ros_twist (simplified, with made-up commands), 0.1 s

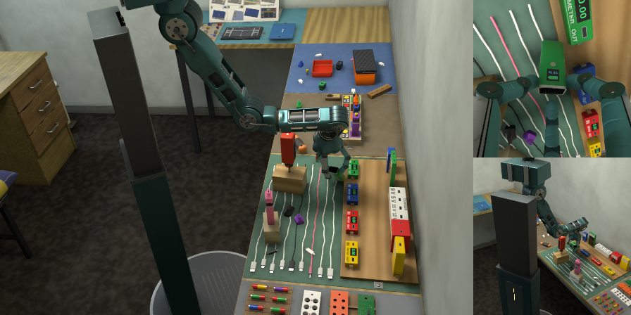R 471 -146 78, 12 -13 -99, 24 -96 15, 38, tips 0 -28 153, 24 14 152, -22 13 152. Base. Camera -139 -1281 1148, 19 77 -61, 94 -32 -10

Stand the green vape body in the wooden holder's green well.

twist: {linear: {x: -0.018, y: -0.019, z: 0.060}, angular: {x: -0.01, y: -0.17, z: -0.17}}
gripper: {position: 0.020}
thumb: {thumb_x: 0.000, thumb_y: 0.000, thumb_z: 0.000}
index: {index_x: 0.000, index_y: 0.000, index_z: 0.000}
middle: {middle_x: 0.000, middle_y: 0.000, middle_z: 0.000}
cmd_vel: {linear: {x: 0.000, y: 0.000}, angular: {z: 0.00}}
